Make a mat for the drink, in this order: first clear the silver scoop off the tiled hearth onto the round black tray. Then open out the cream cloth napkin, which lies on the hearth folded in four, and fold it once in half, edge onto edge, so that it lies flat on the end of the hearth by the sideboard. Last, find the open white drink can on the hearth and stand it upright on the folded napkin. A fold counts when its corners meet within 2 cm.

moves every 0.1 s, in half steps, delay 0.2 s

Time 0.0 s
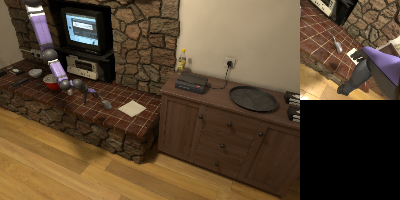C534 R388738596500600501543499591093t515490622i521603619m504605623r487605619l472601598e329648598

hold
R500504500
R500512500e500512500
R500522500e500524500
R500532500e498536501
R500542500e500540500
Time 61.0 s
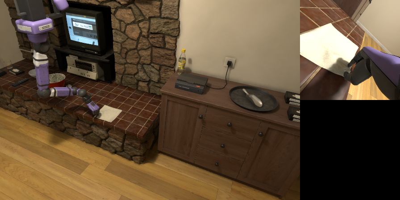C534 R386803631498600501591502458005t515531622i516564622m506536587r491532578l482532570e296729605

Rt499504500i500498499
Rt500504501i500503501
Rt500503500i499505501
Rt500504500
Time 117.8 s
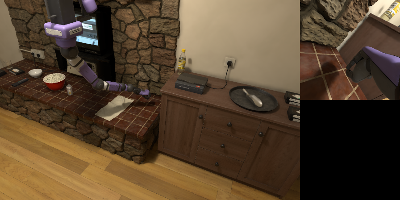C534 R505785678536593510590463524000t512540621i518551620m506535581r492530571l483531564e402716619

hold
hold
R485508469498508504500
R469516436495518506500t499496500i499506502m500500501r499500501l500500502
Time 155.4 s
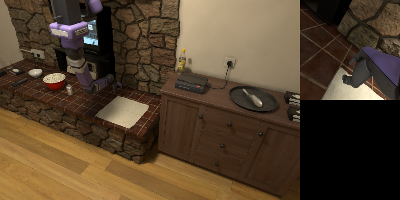C534 R422789713499600497542503591021t515520622i515575623m507536587r491531579l482532570e387722611

R496554501500504500500
R496560501500506500500
R498548501
R500538500501502502500
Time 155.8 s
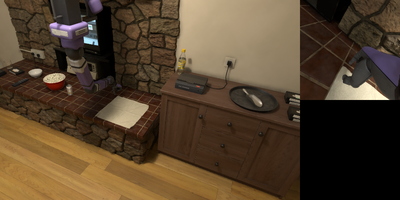C534 R421797713499600497543503590021t515520622i515575623m507536587r491531579l482532570e388722612

R500532500
R500528500
R500524500
R499514498
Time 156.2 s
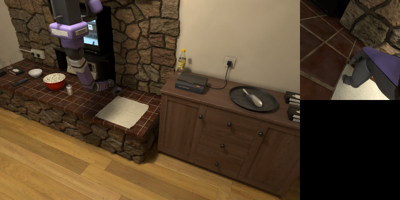C534 R421804713498600498545503589021t515520622i515575623m507536587r491531579l482532570e388721615

hold
hold
Rt500505500i500496500
hold
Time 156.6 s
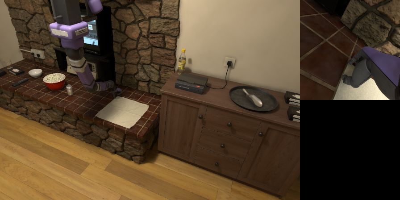C534 R421807713498600498545503589021t515520622i515575623m507536587r491531579l482532570e389720617

Ri500496500
Rt500504500i500496500
Rt500504500i500496500
Rt500504500i500495500
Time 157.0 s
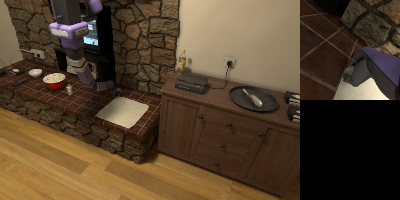C534 R421807713498600498545503589015t515524622i515571623m507536587r491531579l482532570e389720616

Rt500504500i500495500
Rt500504500i501495499
Rt500504500i501495499
Rt500504500
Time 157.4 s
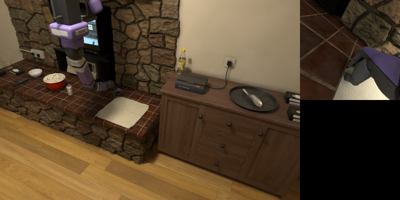C534 R421807713498600498545503589008t515528622i515566623m507536587r491531579l482532570e389720616

Rt500505500i500502500
Rt500505500i499503501
Rt500505500
Rt500504500
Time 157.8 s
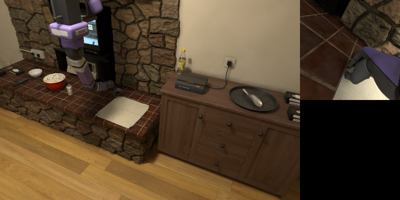C534 R421807713498600498545503589002t515533622i516563622m507536587r491531579l482532570e389720616

Rt500505500i500498500
Ri501496500
Rt500505500i501495499
R500502500t500505500i501495499
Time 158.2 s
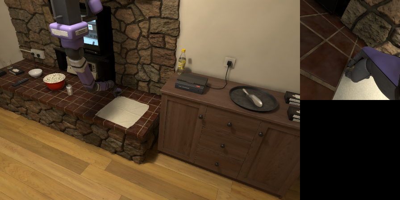C534 R421807713498600498545503589000t515538622i515564623m507536587r491531579l482532570e389720616

hold
Rt500506499i499503500
Rt500507499i499504501
hold
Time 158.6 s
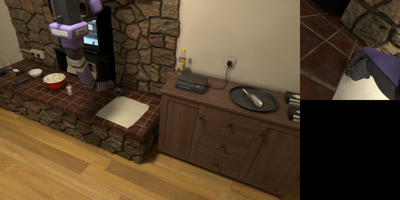C534 R421806713498600498545503589000t515539623i516559622m507537587r491531579l482532570e389720616

R500504500t500508499i500503501
Ri500499500
Ri501496499
hold
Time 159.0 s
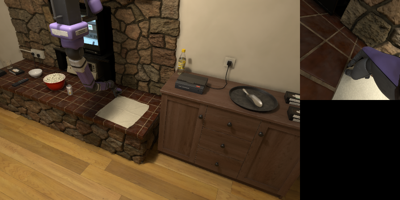C534 R421806713498600498545503589000t515539624i516564622m507538588r491531579l482532570e389720616

hold
Ri499504501
Ri499505501
hold
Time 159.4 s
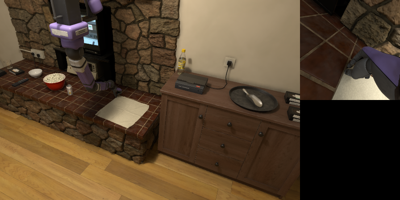C534 R421806714498600498545503589000t515539625i517560621m507538588r491531579l482532570e389720617

Ri500499500
Rt500506497i501496499
Ri501495499
hold
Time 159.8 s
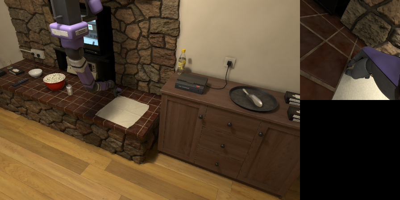C534 R421806714498600498545503589000t515539625i516564622m507538588r491531579l482532570e389720617

Rt499503499i499503501
hold
Rt499502499
Ri501497500
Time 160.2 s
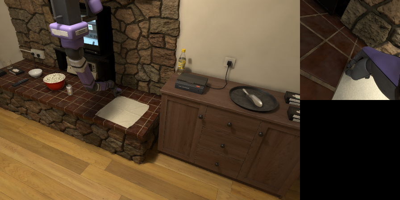C534 R421806713498600498545503589000t515540623i516561622m507538587r491531579l482532570e389720617

hold
Ri501495499
Ri500495499
Rt500502499
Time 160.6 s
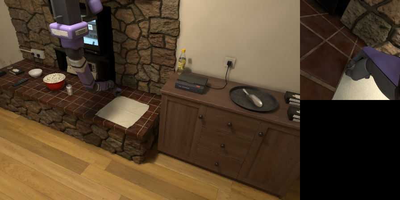C534 R421807713498600498545503589000t515540623i517560622m507537587r491531579l482532570e389720617

hold
Ri501497499
Rt500501499i501496499
hold
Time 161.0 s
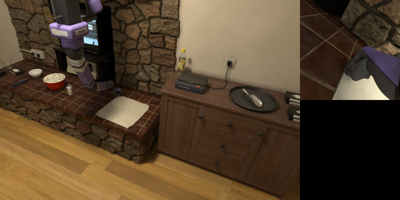C534 R421807713498600498545503589000t515540622i517556621m507537587r491531579l482532570e389720617

Ri500499500
Rt499500500i500498499
Ri500497499
hold
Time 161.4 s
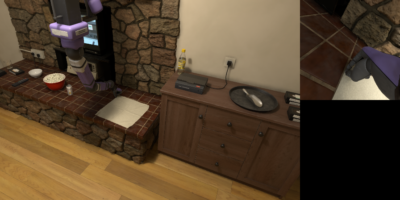C534 R421807713498600498545503589000t515540622i517553620m507537587r491531579l482532570e389720617

Ri500499500
hold
Ri501498500
Ri501496499
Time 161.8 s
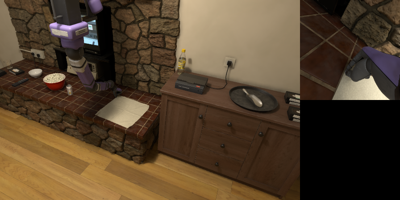C534 R421807714498600498545503589000t515539622i517552620m507537587r491531579l482532570e389720617

Rt502516493i503485494m500499498r500499497l500500499
R502490499t501513495i501489496
R504470502t500500498i499504501m500499499r500500498l501500500
R509454506t500485500i498520504m500500501r500501500l500500502
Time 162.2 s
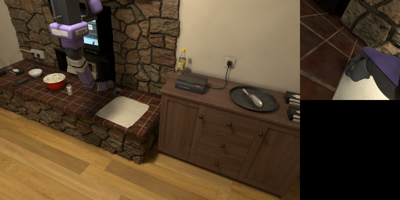C534 R421807713498600498545503589000t515540622i518549619m507537586r491531578l482532569e389720617

R513452511t500481500i497525504r500500501
R511466509
R506482505
Rr500500499
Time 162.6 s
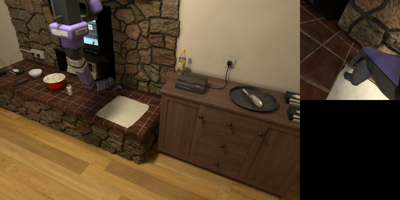C534 R423798715498600498545503589012t515526622i515569623m507537587r491532579l482532570e389721615

hold
Rt500499500
hold
hold
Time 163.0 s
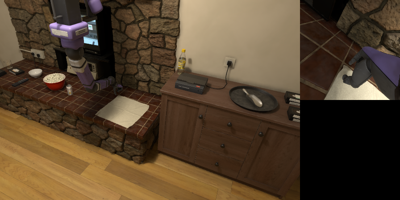C534 R423797715498600498545503589020t515520622i515574623m507537587r491531579l482532570e389721615

hold
hold
hold
R502520499499502498500
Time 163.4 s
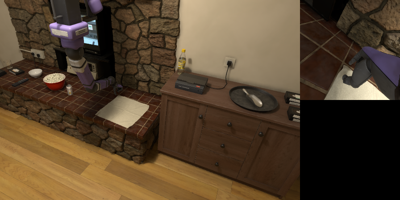C534 R423797715498600498545503589021t515520622i515574623m507537587r491532578l482532570e389721615

R502536496499504498500
R500538497
R500530500
R501524502
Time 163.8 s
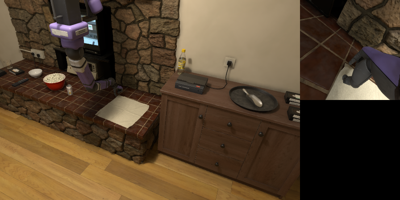C534 R424802714499600497546503589021t515520622i515574623m507537587r491532578l482532570e389720616

R500522500
R499514498
hold
R500502500
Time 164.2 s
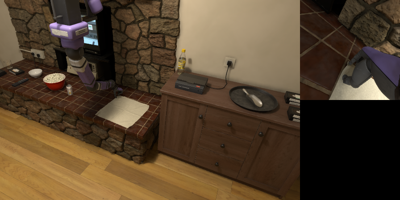C534 R424807714499600497546503589021t515520622i515574623m507537587r491532578l482532570e390719619

hold
Ri500501499
Ri501501499
Ri501502499
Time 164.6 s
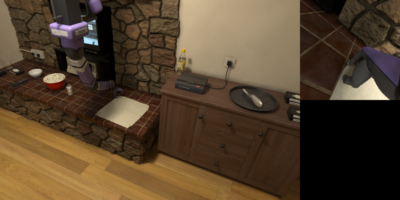C534 R424807715499600498546502589021t515520622i515574623m507537587r491532578l482532570e390719619

Rt500505500i501491499
Ri500497500
hold
Rt500504500i499500500
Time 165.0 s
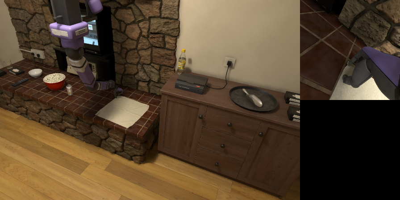C534 R424807715499600498546503589018t515522622i516572623m507537587r491532578l482532570e390719619

Rt500504500
Ri500499500
Rt500504500
Rt500504500i500498500
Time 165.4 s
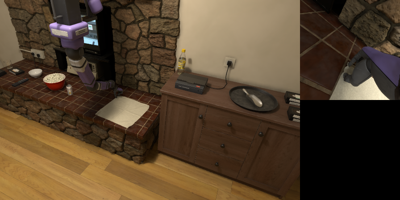C534 R424807715499600497546503589012t515526622i515570623m507537587r491532578l482532570e390719619

Rt500504500
Rt500504500i500503500
Rt500504500
Rt500504500
